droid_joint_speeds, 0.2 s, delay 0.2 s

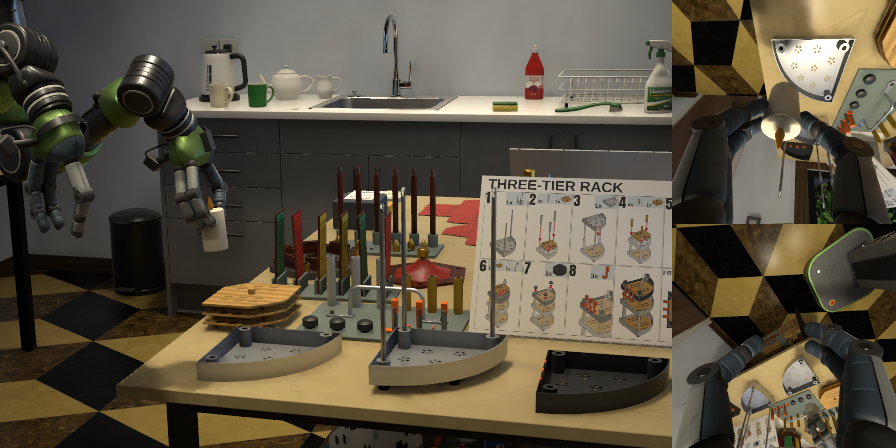R joints -13 -5 137 -25 -98 -151, 424 -192 320, 0 0 -100, -89 45 0, 45, tips 0 -31 145, 12 31 147, -12 31 147. L joints -23 3 115 -42 -108 -82, 507 117 263, 32 -10 -94, 11 99 -7, 31, tips 0 24 145, 12 -24 146, -12 -25 146. Torso joints 780. Base. Camera 1196 -1451 639, -28 93 -22, 96 29 -2

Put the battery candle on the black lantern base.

[-0.01, 0.00, 0.00, 0.00, 0.00, 0.00, 0.64, 0.000, 0.000, 0.000, 0.000, 0.000, 0.000, 0.000, 0.000, 0.000, 0.00, 0.00, 0.00, 0.00, 0.00, 0.00, 0.87, 0.000, 0.000, 0.000, 0.000, 0.000, 0.000, 0.000, 0.000, 0.000, 0.000, -0.004, 0.318, 0.00]
